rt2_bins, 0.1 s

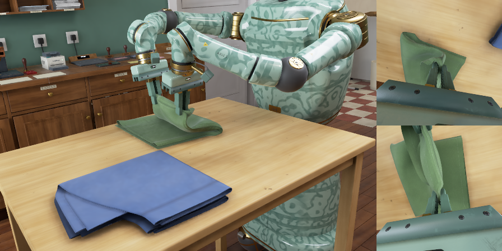R 612 -96 103, -6 18 -98, 100 2 -5, 8. L 610 45 101, -5 -22 -97, 100 2 -6, 10. Base. Camera 1154 877 406, -53 -78 -34, -82 57 -5

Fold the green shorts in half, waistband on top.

0 134 128 123 128 129 128 242 134 128 123 127 130 127 243 128 128 128
